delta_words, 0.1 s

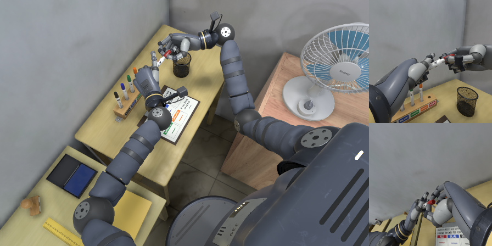R -46 618 536, -62 21 -76, -77 3 63, 3, tips 21 33 107, 18 56 108, 7 45 62, -10 42 56, -22 42 51. L -79 680 535, 14 57 81, 65 56 -51, 0, tips 62 -95 83, 23 -43 55, 5 -47 63, -12 -44 55, -29 -45 53. Base. Camera 869, 3 90 44, 100 -4 0

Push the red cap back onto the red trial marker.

R right 0 close 3t500511495i502489493m500499500r500500500l500500500 L right 4 up 2 away 4t499501501i500499499m500498496r500499498l500499500 B500500500
